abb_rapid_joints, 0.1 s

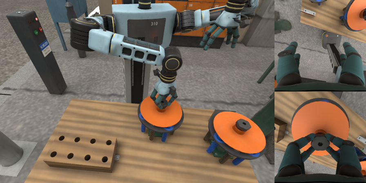R joints 105 14 -105 91 -75 78 149, 449 6 966, 1 0 -100, -25 97 0, 22, tips 19 -19 130, 19 20 130, -19 21 130, -19 -20 131. L joints 128 72 -89 122 -58 114 -33, 329 273 1162, 0 0 -100, 0 -100 0, 112, tips 19 66 131, 19 -66 131, -19 -66 131, -19 66 131. Torso joints 686. Base. Camera 845 -198 1441, -70 15 -69, 19 98 2
T_ROB_R: MoveAbsJ [105.4,13.8,-105.2,90.9,-75.4,78.4,149.0], vmax, fine, tool0;
T_ROB_R: g_MoveTo 22.2;
T_ROB_R: Set_thumb [19.2,-18.8,130.1];
T_ROB_R: Set_index [18.6,19.5,130.3];
T_ROB_R: Set_middle [-18.6,20.6,130.1];
T_ROB_R: Set_ring [-18.6,-19.8,130.6];
T_ROB_L: MoveAbsJ [128.5,71.6,-89.2,121.7,-58.1,114.0,-32.8], vmax, fine, tool0;
T_ROB_L: g_MoveTo 111.7;
T_ROB_L: Set_thumb [18.6,66.1,131.0];
T_ROB_L: Set_index [18.6,-66.1,131.1];
T_ROB_L: Set_middle [-18.6,-66.1,131.0];
T_ROB_L: Set_ring [-18.6,66.1,131.0];
Set_torso [686.4];
Set_base [0.0,0.0,0.0];

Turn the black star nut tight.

T_ROB_R: MoveAbsJ [106.4,13.5,-106.4,90.7,-74.4,77.7,167.8], vmax, fine, tool0;
T_ROB_R: g_MoveTo 7.6;
T_ROB_R: Set_thumb [18.2,0.1,123.1];
T_ROB_R: Set_index [19.6,-9.5,116.3];
T_ROB_R: Set_middle [-17.6,-8.4,117.1];
T_ROB_R: Set_ring [-17.6,11.2,115.6];
T_ROB_L: MoveAbsJ [128.5,71.5,-89.2,121.7,-58.1,114.0,-32.8], vmax, fine, tool0;
Set_base [0.2,-0.1,0.0];
